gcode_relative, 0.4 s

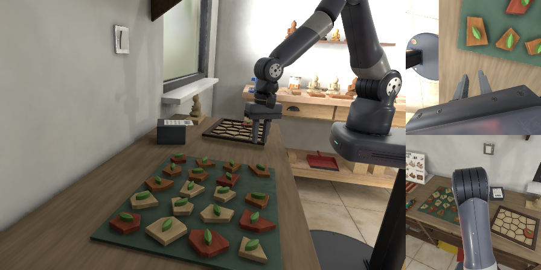R 448 253 86, 0 0 -100, 86 51 0, 24. Base. Camera 430 1073 344, 24 -92 -30, -96 -27 5

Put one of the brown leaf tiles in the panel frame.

G91 G1 X-13.1 Y76.5 Z-12.8 A-0.1 B0.1 C8.7 S24.1
